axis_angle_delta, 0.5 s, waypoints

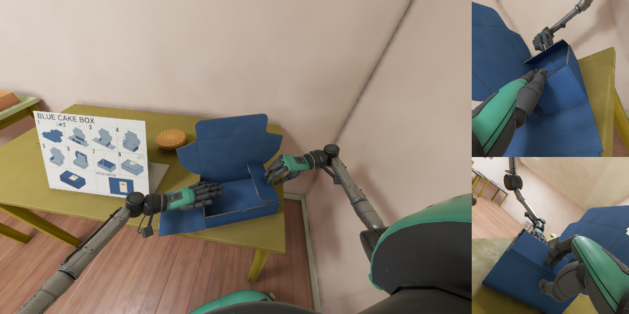R 425 -282 89, 9 63 -77, 9 76 64, 31, tips 15 24 124, 23 68 125, 6 72 126, -10 40 66, -21 39 59. L 435 -16 5, -8 -51 -86, -15 85 -50, 27, tips 48 -106 73, 27 -144 97, 4 -153 102, -18 -145 97, -40 -120 86. Base. Head -18 42. Camera 103 -26 592, 67 -23 -70, -31 -95 2

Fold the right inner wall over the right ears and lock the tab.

right position: 0.1 1.0 -0.7; rotation: -0.98 0.17 0.07 4.8; gripper: 3.2; thumb: 0.0 0.0 0.1; index: 0.1 0.2 0.0; middle: 0.0 -0.2 0.0; ring: 0.0 0.0 0.0; little: 0.0 0.0 0.0
left position: -0.3 0.1 -1.0; rotation: 0.72 0.68 -0.14 1.0; gripper: 3.0; thumb: 0.2 0.2 0.3; index: 0.0 0.1 0.1; middle: 0.0 0.0 0.0; ring: 0.0 0.0 0.0; little: 0.0 0.0 0.1
base: 0.0 0.0 0.0
